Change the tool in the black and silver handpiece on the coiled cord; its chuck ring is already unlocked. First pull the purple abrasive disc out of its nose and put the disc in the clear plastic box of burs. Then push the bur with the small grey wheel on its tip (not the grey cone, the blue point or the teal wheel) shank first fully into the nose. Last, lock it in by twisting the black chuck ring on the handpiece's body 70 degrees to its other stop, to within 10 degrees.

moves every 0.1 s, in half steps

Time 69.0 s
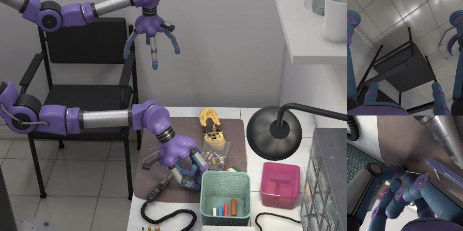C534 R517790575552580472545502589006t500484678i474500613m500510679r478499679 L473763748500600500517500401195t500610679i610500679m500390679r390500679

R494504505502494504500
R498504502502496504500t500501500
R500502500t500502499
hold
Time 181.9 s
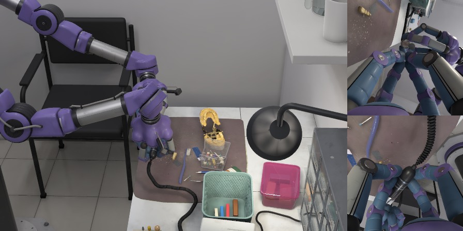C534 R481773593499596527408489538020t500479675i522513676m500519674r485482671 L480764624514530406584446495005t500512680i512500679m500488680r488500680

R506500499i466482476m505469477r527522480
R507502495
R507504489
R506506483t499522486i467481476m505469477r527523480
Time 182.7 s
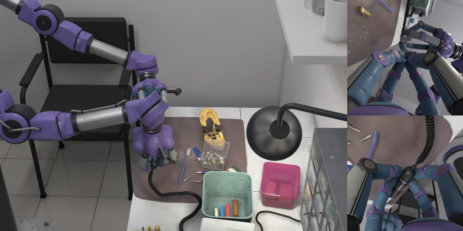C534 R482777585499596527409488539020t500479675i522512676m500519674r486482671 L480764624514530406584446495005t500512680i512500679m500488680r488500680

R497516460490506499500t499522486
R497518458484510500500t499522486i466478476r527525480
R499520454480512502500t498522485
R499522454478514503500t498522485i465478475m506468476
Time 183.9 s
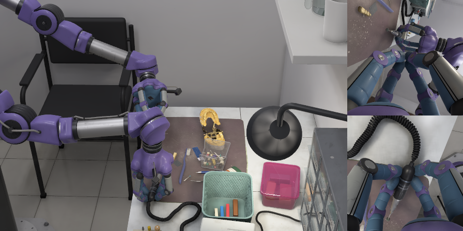C534 R481790561497600496421500561020t500480675i527508678m507519674r486486671 L480764624514530406584446495005t500512680i512500679m500488680r488500680

R500508498t498521486r527520480
R502506500t498521486
Rt498521486
Rt498521486i460484472m498468476
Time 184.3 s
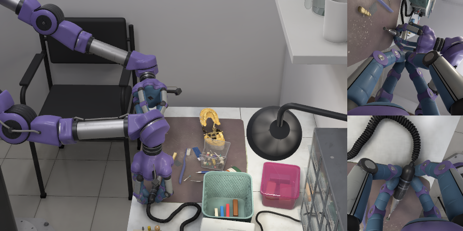C534 R481792561497600495421501561020t500480675i527508677m507519674r486486671 L480764624514530406584446495005t500512680i512500679m500488680r488500680

Rt498521486
Rt498521486r527519480
R500500500t499518488i465486477m499472480r525512481
Rt499508496i484496493m499487493r511507494
Rt500499500i501500500m500501500r499500500
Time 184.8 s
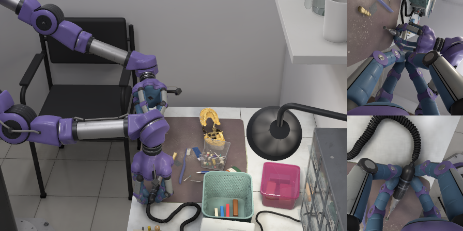C534 R481792561497600495421501561021t500479675i527508678m506520675r486486671 L480764624514530406584446495005t500512680i512500679m500488680r488500680

Rt500497500i503499500m500502500r497501500
Rt500495500i504498500m501504500r496501500
Rt500489501i508495500m498511501r486504503
Rt500489503i509495501m495515503r481512506
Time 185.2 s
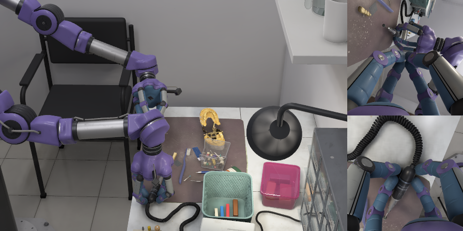C534 R481792561497600495421501561033t500473675i532508678m506525675r479486672 L480764624514530406584446495005t500512680i512500679m500488680r488500680

Rt500492503i508494501m495511503r483512506
Rt500496502i507491501m496507502r490507504
Rt500498501m497505502r493506503
Rt500498501i503491501r493507504
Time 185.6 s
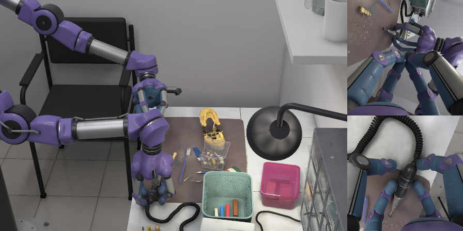C534 R482791561498600495421501561051t500465678i540502679m501535678r467496676 L480764624514530406584446495005t500512680i512500679m500488680r488500680

Ri501492501m498504503r492507504
Ri500493500m498504502r492507504
Ri498494500r492507504
R498506502i497495499r492506503
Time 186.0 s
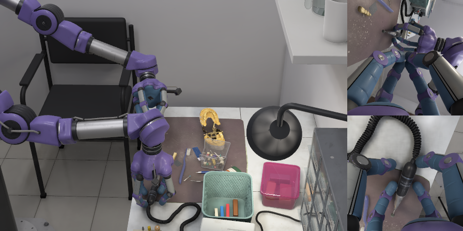C534 R482791560498600495421501561054t500463679i541499680m499537679r465499678 L480764624514530406584446495005t500512680i512500679m500488680r488500680

R498502502i496495499r491506503
R498494502i496496499r491506503
R498482502i496496499m500500501
R500468504500496500500i496496499m501498500
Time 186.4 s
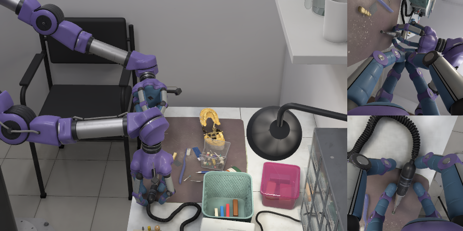C534 R481789561498600495421501561056t500463679i539499680m499539680r457503681 L480764624514530406584446495005t500512680i512500679m500488680r488500680

R505458509502488502500i496497498m501498499r500502500
R508452519505478506500i496497498m501498499r503501499
R511450529509470507500i496497498r504500499
R512450533511464509500i495497498r506500498
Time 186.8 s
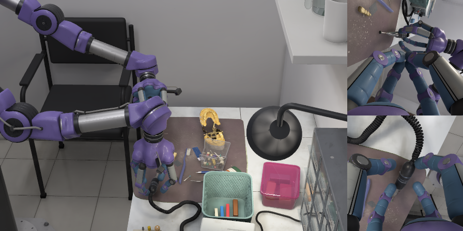C534 R482780565495600499414497550054t500463679i539499679m500537679r456502681 L480764624514530406584446495005t500512680i512500679m500488680r488500680

R511460529509470507500r507500498
R508472519506478503500r505499498
R503486510504488502500i500501500r503498499
Ri502503501r501498499
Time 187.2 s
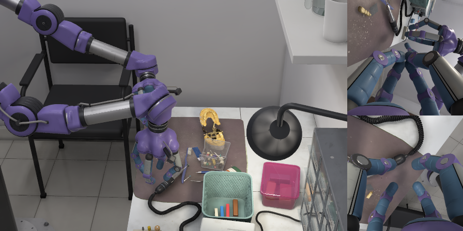C534 R484774569492600503407492535054t500463679i534497678m500537679r463502679 L480764624514530406584446495005t500512680i512500679m500488680r488500680

Ri503503501
Ri502502501r500499500
hold
hold
hold
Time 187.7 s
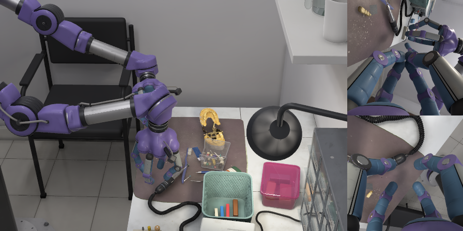C534 R484774569492600503407492535054t500463679i537500679m500537679r463500679 L480764624514530406584446495005t500512680i512500679m500488680r488500680

hold
hold
R505500506500504500500
R513500511500510500500
R523502522500520500500
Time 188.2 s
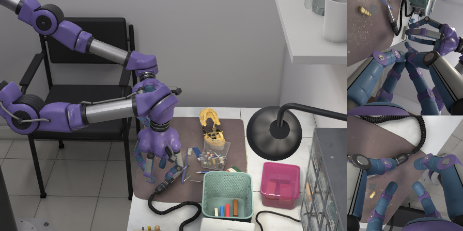C534 R486774571492600503409491540054t500463679i537500679m500537679r463500679 L480764624514530406584446495005t500512680i512500679m500488680r488500680

R531502529500528500500
R534500532498532500500
R534500530498532500500
R525500523500524500500
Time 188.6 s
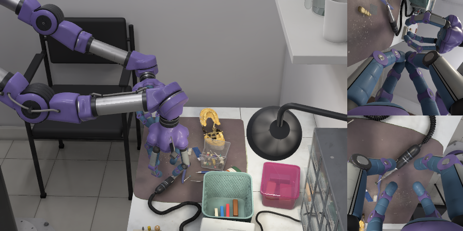C534 R493774577492600505420491559054t500463679i537500679m500537679r463500679 L480764624514530406584446495005t500512680i512500679m500488680r488500680

R518500514500514498500
R509502507500508498500
R502500504
hold
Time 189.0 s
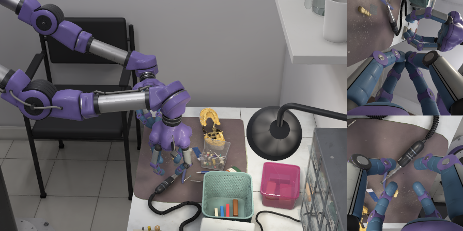C534 R494774579493600505423491563054t500463679i537500679m500537679r463500679 L480764624514530406584446495005t500512680i512500679m500488680r488500680

hold
Ri501500500r499500500
Rt500489503i516500504m500510503r485500504
Rt500466507i549500506m500534506r451500506
Rt500447504i581500495m500557503r419500495
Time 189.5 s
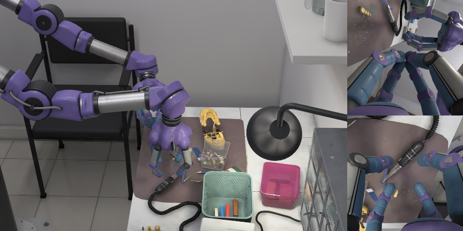C534 R494774579493600505423492563080t500449683i555500684m500549683r445500684 L480764624514530406584446495005t500512680i512500679m500488680r488500680

Rt500446497i582500481m500560496r417500480
Rt500461493i553500480m500542493r447500480
Ri524500486r476500486
Rt500491498i516500488m500507498r484500488
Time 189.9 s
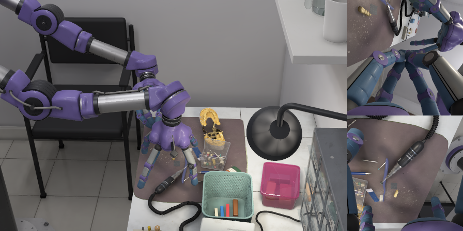C534 R494774579493600505423492563195t500393679i634500667m500608679r365500667 L480764624514530406584446495005t500512680i512500679m500488680r488500680

Ri512500491
Rt500499500
Rt500504500m500496500
Rt500527508m500481506
